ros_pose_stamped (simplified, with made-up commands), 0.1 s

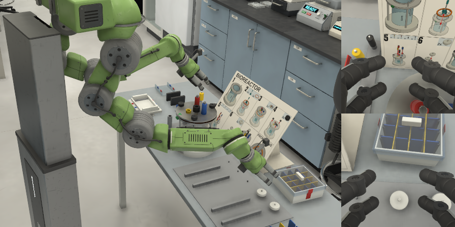R 531 -427 106, 66 -6 -75, -10 -100 0, 50, tips 19 -33 147, 18 33 147, -18 33 146, -18 -33 147. L 595 41 262, 63 -7 -77, -11 -99 0, 29, tips 18 23 147, 18 -23 147, -18 -22 147, -18 22 146. Base. Camera -481 -1223 1033, 51 71 -49, 82 -57 3
right_pose: {position: {x: 0.5311, y: -0.4267, z: 0.1057}, orientation: {x: 0.933, y: -0.047, z: 0.356, w: 0.015}}
right_gripper: {position: 0.0498}
right_thumb: {thumb_x: 0.0188, thumb_y: -0.0330, thumb_z: 0.1468}
right_index: {index_x: 0.0184, index_y: 0.0328, index_z: 0.1467}
right_middle: {middle_x: -0.0184, middle_y: 0.0325, middle_z: 0.1463}
right_ring: {ring_x: -0.0184, ring_y: -0.0328, ring_z: 0.1470}
left_pose: {position: {x: 0.5949, y: 0.0408, z: 0.2623}, orientation: {x: 0.940, y: -0.050, z: 0.338, w: 0.017}}
left_gripper: {position: 0.0294}
left_thumb: {thumb_x: 0.0181, thumb_y: 0.0228, thumb_z: 0.1466}
left_index: {index_x: 0.0184, index_y: -0.0226, index_z: 0.1467}
left_middle: {middle_x: -0.0184, middle_y: -0.0219, middle_z: 0.1465}
left_ring: {ring_x: -0.0184, ring_y: 0.0220, ring_z: 0.1465}
base: {forward: 0.0000, left: 0.0000, turn_left: 0.000}

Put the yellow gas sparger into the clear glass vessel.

right_pose: {position: {x: 0.5311, y: -0.4268, z: 0.1055}, orientation: {x: 0.933, y: -0.047, z: 0.356, w: 0.016}}
right_index: {index_x: 0.0184, index_y: 0.0336, index_z: 0.1463}
right_middle: {middle_x: -0.0184, middle_y: 0.0321, middle_z: 0.1464}
right_ring: {ring_x: -0.0184, ring_y: -0.0326, ring_z: 0.1470}
left_pose: {position: {x: 0.6238, y: 0.0810, z: 0.2550}, orientation: {x: 0.936, y: -0.062, z: 0.345, w: 0.023}}
left_gripper: {position: 0.0295}
left_thumb: {thumb_x: 0.0180, thumb_y: 0.0228, thumb_z: 0.1466}
left_index: {index_x: 0.0184, index_y: -0.0229, index_z: 0.1467}
left_middle: {middle_x: -0.0184, middle_y: -0.0222, middle_z: 0.1466}
left_ring: {ring_x: -0.0184, ring_y: 0.0224, ring_z: 0.1465}
base: {forward: 0.0002, left: 0.0000, turn_left: 0.000}
